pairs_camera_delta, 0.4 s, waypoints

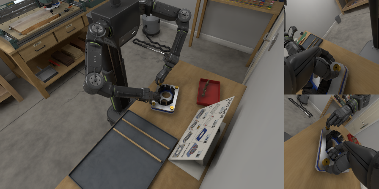R 78 49 1178, 4 64 77, 69 -57 44, 29, tips 12 19 104, 19 60 105, 5 61 105, -8 34 55, -18 32 49. L 137 -97 1294, 6 62 78, 80 -50 33, 28, tips 13 -19 104, 20 -60 105, 5 -61 105, -9 -33 53, -18 -33 49. Base. Camera 1873, -5 -63 -78

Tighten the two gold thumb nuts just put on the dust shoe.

R: position x=+1 y=+1 z=+2 rotation rx=-0.5 ry=-16.0 rz=-20.1 thumb thumb_x=+0 thumb_y=+0 thumb_z=+0 index index_x=+0 index_y=+0 index_z=+0 middle middle_x=+0 middle_y=+1 middle_z=+0 ring ring_x=+0 ring_y=+0 ring_z=+0 little little_x=+1 little_y=+0 little_z=+1 | L: position x=-4 y=+2 z=+2 rotation rx=-1.7 ry=-15.6 rz=-17.9 grip=-1 thumb thumb_x=+0 thumb_y=+0 thumb_z=+0 index index_x=+0 index_y=+0 index_z=+0 middle middle_x=+0 middle_y=+0 middle_z=+0 ring ring_x=+0 ring_y=+0 ring_z=+2 little little_x=+0 little_y=+0 little_z=+1 | base forward=+0 left=+0 turn_left=+0.0
